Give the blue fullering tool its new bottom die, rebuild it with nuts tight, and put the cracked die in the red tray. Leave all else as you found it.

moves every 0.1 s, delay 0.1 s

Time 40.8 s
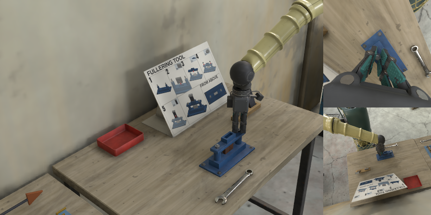C530 R559717585500600501508501400012e651610644

R500499498499445500500e495529529
R500499498500445500500e494529527
R500499498500446500500
R500499498499445499500e494527521
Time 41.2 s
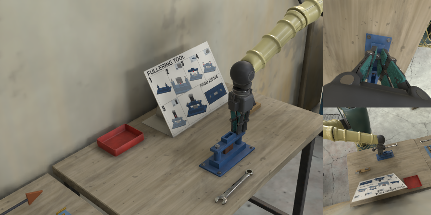C530 R559717585500600501578501437012e649621655

R500499498499445499500
R500499498500445500500e495526517
R500499498500446500500
R500499498499445500500e495525514
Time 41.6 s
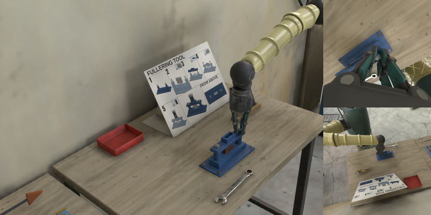C530 R559717585500600501600500504012e648629660

R500499498499445500500
R500499498500445499500e495523512
R500499498500449500500
R500499498499468500500
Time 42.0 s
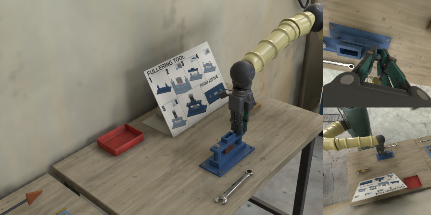C530 R559717585500600501559499581012e645641667

hold
R500499498500498500500
hold
R500500499
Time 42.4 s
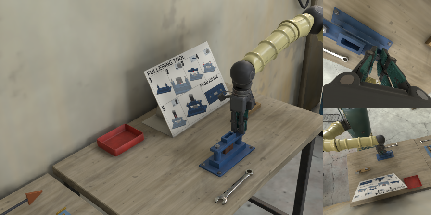C530 R559717585500600501550500587012e645642667

hold
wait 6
R500500499500504500515
R500499499499523500513
R500499499499543500500e504484493
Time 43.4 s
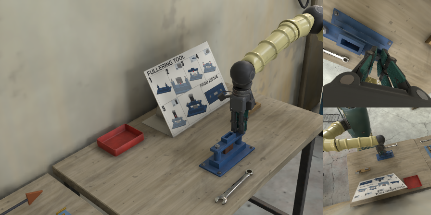C530 R559717585500600501555500583017e645641667

R500498499500553500500e504481490
R500500499500555500500
R500500499500555500500e504478487
R500499500500555500500
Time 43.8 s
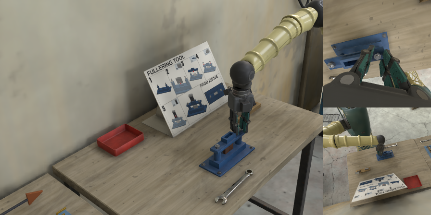C530 R559717585500600500598500520025e647633662

R500499500500555500500e505477485
R500499500500554500500
R500500500500554500500e506476483
R500499500500554500500
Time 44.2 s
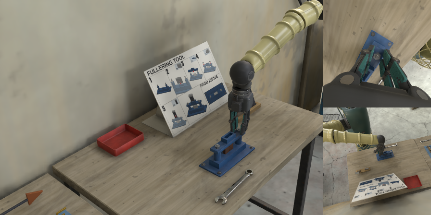C530 R559717585500600500575500434025e649621654

R500499499500554500500e505475478
R500499499500554500500
R500500500500555500500e505474474
R500500500500555501500
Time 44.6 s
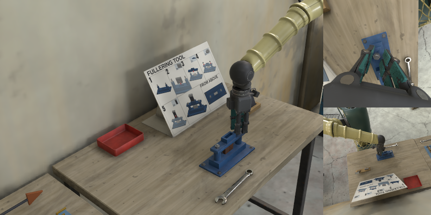C530 R559717585500600500503500400025e651609643

R500500500500554500500e505474468
R500499499500554500500e505476466
R500499500500554500500
R501499500500554500500e504476460
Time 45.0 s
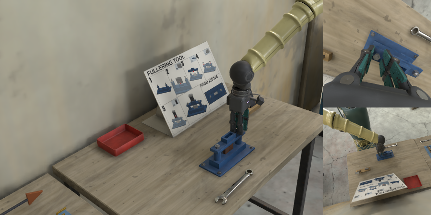C530 R559717585500600500429500429025e653598628

R500499500500555500500e503478459
R500500500500555500500
R500500500501554500500e502482454
R500499499501554500500
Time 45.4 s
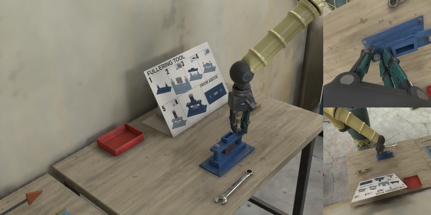C530 R559717585500600500400500504025e654590609

R500500500500554500500
R500500500500554500500e501490451
R500500500500554501500
R500500500500547501481e499495457
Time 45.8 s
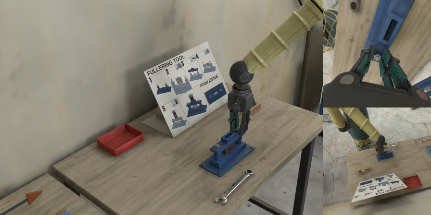C530 R559717585500600500434500575025e654585588

R500499500501509500500
R500500500501468500500e501503531
R500500500499449500500
R500500499499444499500
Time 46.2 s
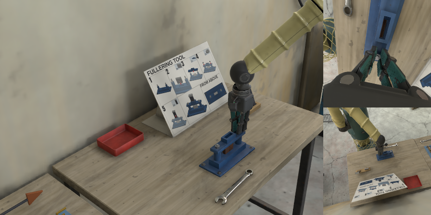C530 R559716585500600501419499558012e654586594

R500500499500444499500e499513553
R500500499500444500500
R500500499499445500500e498518553
R500500499499444499500
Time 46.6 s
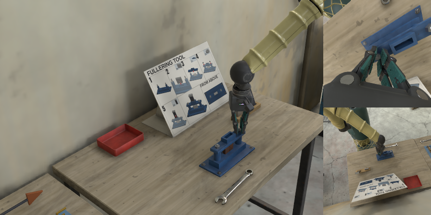C530 R559716585500600501402500480012e654591614

R500500499499444499500e497524549
R500500499499445499500
R500500499499445500500e496527543
R500500499499445500500
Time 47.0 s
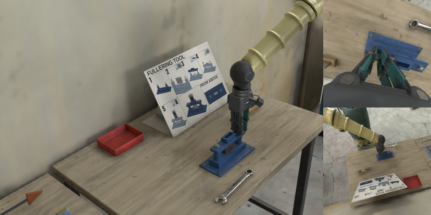C530 R559716585500600501448501414012e653601633

R500500499499445499500e494529538
R500499498500445499500
R500499498499445500500e494530532
R500499498499445500500
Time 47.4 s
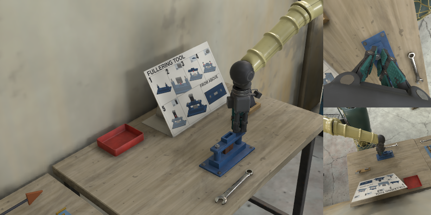C530 R559716585500600501528501404012e651613647

R500499499499445500500e494529526
R500499499500445500500e495529525
R500499499500445499500
R500499498500445499500e494527519
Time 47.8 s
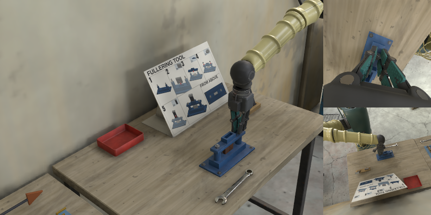C530 R559716585500600501589501455012e649624657

R500499498499446500500
R500499499499446500500e495525516
R500499498500446500500
R500499498500445500500e495523512
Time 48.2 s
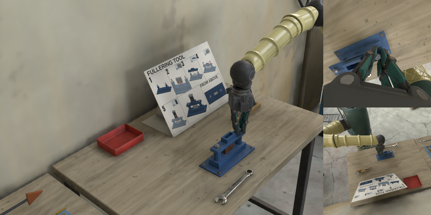C530 R559716585500600501594500534012e647634663

R500499498500445500500
R500499499500449499500e495521510
R500499499500469499500
R500499499499489500500
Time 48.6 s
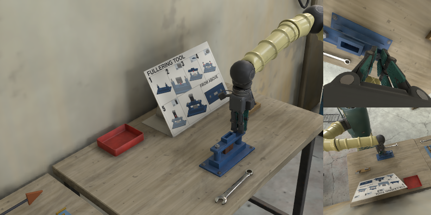C530 R559716585500600501552499586012e645642667

hold
hold
R500499498500522500514
R500499498500545500513e504483492
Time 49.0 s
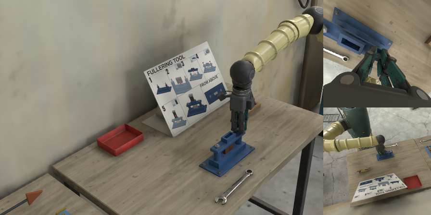C530 R559716585500600500553500584012e645642667

R500499499500555500500
R500500500499555500500e505480490
R500500500499555501500e505480490
R500500500500554500500
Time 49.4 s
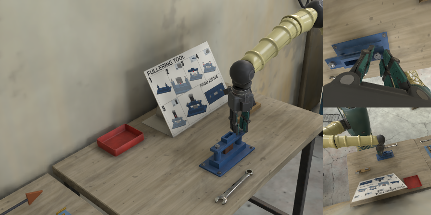C530 R559716585500600500600500510026e647632662

R500499500500554500500e505477485
R500499499500554500500
R500500500500555500500e505476482
R500499500500555500500
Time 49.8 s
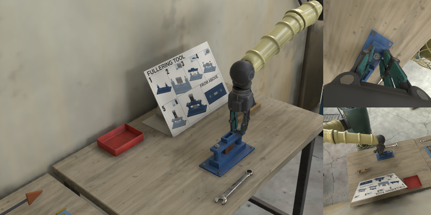C530 R559716585500600500582500442026e649624657

R500500500500555500500e505475479
R500499500500554500500
R500500500500554500500e505475474
R500499499500555500500
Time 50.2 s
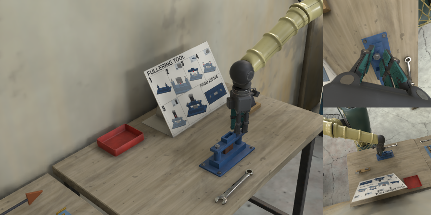C530 R559716585500600500503500400026e651610644

R500499499500554500500e505474469
R500499500500554500500e505475468
R500500501500555500500e505476465
R501500500501554500500
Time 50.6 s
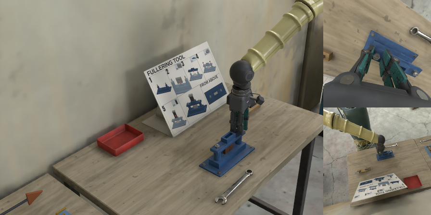C530 R559716585500600500429500430026e653599630

R501499499501554500500e504477458
R500499499500555500500
R500500501500554501500e502482456
R500500501500554501500
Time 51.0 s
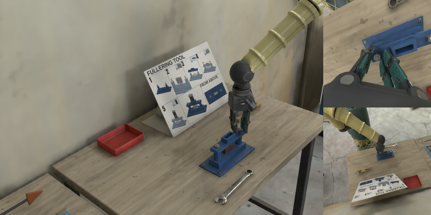C530 R559716585500600500400500504026e654590611

R500499499500554500500e501486452
R500500500500554500500
R500500500500554500500e499492450
R500500500500547500481
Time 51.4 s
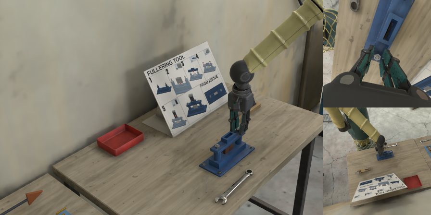C530 R559716585500600500434500576026e654585590

R500499500500508500500e500499493
R500500500501467500500e501504531
R501500500500447500500
R500500499500443500500
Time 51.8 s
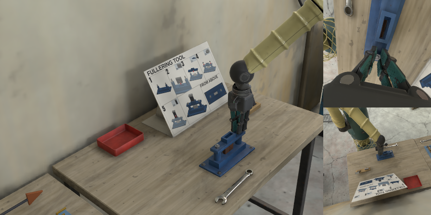C530 R559716585500600501418499557013e654586596

R500500499500443500500e499514555
R500499499499443499500
R500499499499443499500
R500499499499443499500e497523551
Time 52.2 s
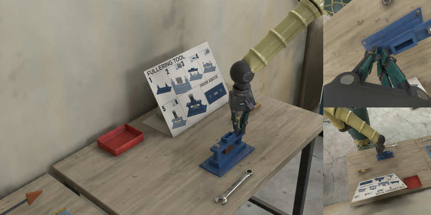C530 R559716585500600501403500476012e654592617

R500499499499444500500
R500499499499444500500e496527546
R500499499499444500500
R500499499499444499500e495529540
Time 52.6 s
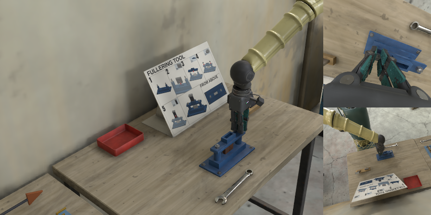C530 R559716585500600501453501412012e653603635

R500499498500444499500
R500499498499444500500e495529533
R500499498499444500500e494531532
R500499499499444500500
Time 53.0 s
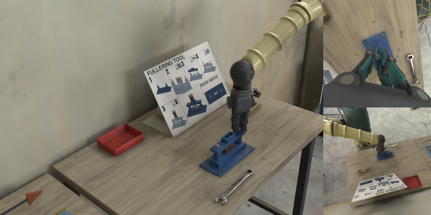C530 R559716585500600501525501403012e651612646

R500499499499445500500e495528524
R500499498500445500500e494528522
R500499498500444499500
R500499498500444499500e494526517
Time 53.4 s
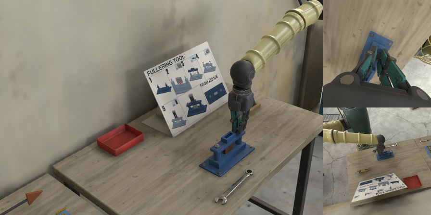C530 R559716585500600501593500462012e648626658

R500499498500445500500
R500499499499446500500e495525515
R500498499499447500500
R500498498499446500500e495522511
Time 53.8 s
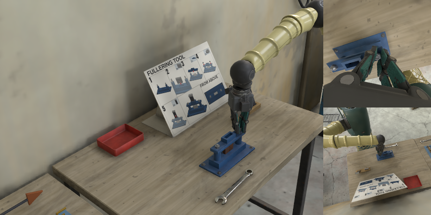C530 R559716585500600501591500542012e647636664

R500497498500447500500e495522510
R500498499500447500500
R500499499500447500500e495520508
R500499499500447500500
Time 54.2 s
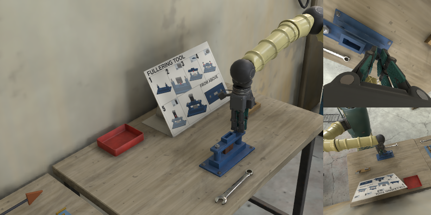C530 R559715585500600500534500594012e645645668

R500499499500447499500e495518506
R500499499501446499500
R500500499500458500500e496514504
R500500499500480500500
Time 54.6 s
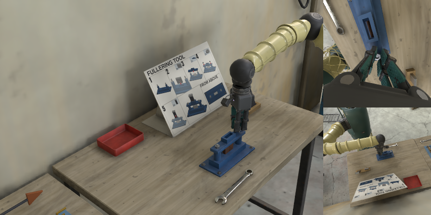C530 R559715585500600500462500592012e643651670

hold
hold
hold
R503490501500504500500
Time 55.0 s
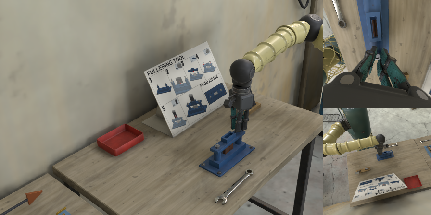C530 R559715585500600501458499591012e643652670

R506482504500510500500
R515486510500523500500e518490508
R523495516500535500500e526491514
R527500520499542500500e531490516
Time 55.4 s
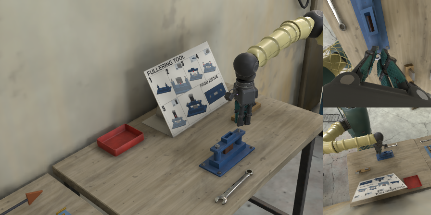C530 R563710588500600501482499598012e647648672

R528500520500544500500e533487515
R527503518500544500500e531488512
R524505516500544500500e528490510
R519511513500544499500e521492507
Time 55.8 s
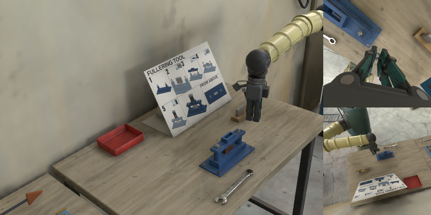C530 R576711597499600500552500585012e664642679

R513518509500544499500e514494504
R506525505500543500500e505495500
R503530502500544500500e499497498
R501532500500544500500e495498497
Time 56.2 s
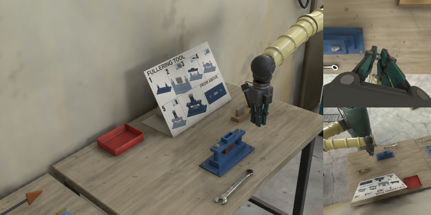C530 R580722600500600500594500535012e667640679

R500532500500542500500e494498496
R500529500500538500500e494498496
R500524500500531501500e495499497
R500519499500518501500e495502498
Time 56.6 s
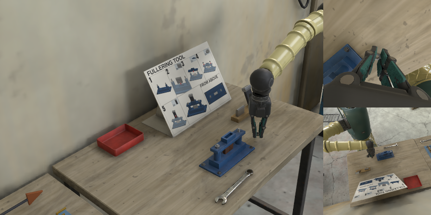C530 R580733600500600500599500485012e664640678

R500515499500507500500
R500509500
R500504500
hold
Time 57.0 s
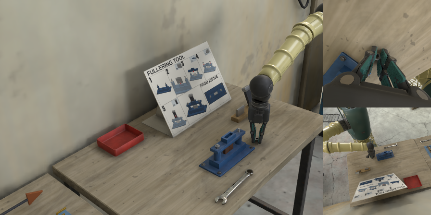C530 R580739600500600500596500474012e663641677

hold
hold
R500499500500500500514
hold
R500500499
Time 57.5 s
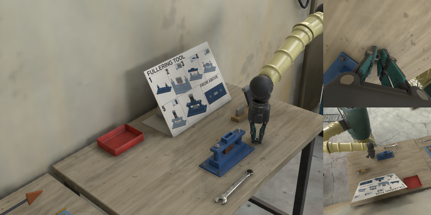C530 R580739600500600500596500474017e662641677

hold
R500493500500501500500
R500481500500503500500
R500467500500514500500e511484497
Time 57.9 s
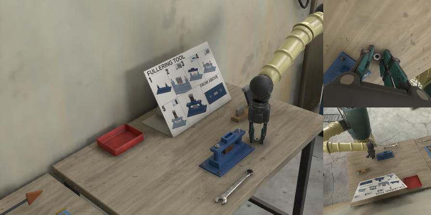C530 R580738600500600500596500473026e663640677

R500456499500530500500e515475493
R498451498500541500500e515467487
R495452495500545500500e512464481
R490460490500546500500e504465475
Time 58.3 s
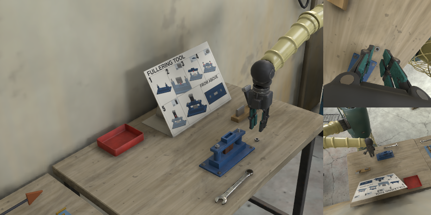C530 R580721600500600500579500438026e669630674

R483469484500546500500e493467469
R475480477500546500500e482470463
R468489470500546500500e472473456
R463496466500546500500e467476451
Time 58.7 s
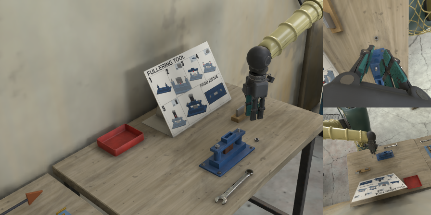C530 R573707593500600500521500402027e666616661

R460499464500546500500e465478447
R460501464500546500500e465482444
R460501463500546501500e468485443
R460501463500545501500e470488442
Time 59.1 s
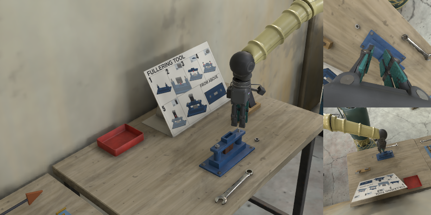C530 R554706577501600501446501416026e647605632

R461501464500544501500e471491442
R466502470500538501500e477495450
R474501477500529501500e484498463
R485500487500518501500
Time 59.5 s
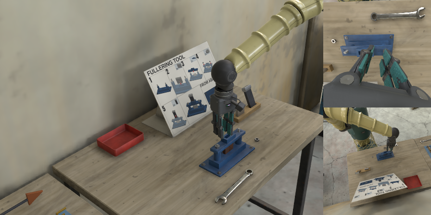C530 R538706563501600501408501461027e636603611

R494500495
hold
R500500501499500501500
hold
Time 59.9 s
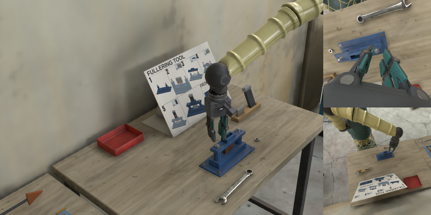C530 R535706560500600501404501472027e635603608

hold
hold
hold
R500501500
hold
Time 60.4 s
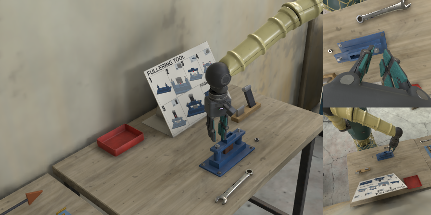C530 R535706560500600500404500472027e635603609

hold
hold
R501501500500509500500
R501504500500520500500
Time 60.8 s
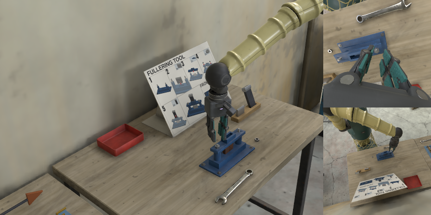C530 R535707561500600500403500477026e636602608

R500506499501530500500e502492478
R500507499501537500500e502491474
R500508499500540500500e503490470
R501509499500541500500e503491468
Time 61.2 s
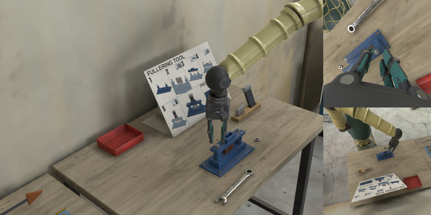C530 R535709560500600501402500520026e636599600

R501509499500537501500e502493471
R500510499500530500500e501496476
R500512500500517500500e497500485
R500515500500506500500e495503494
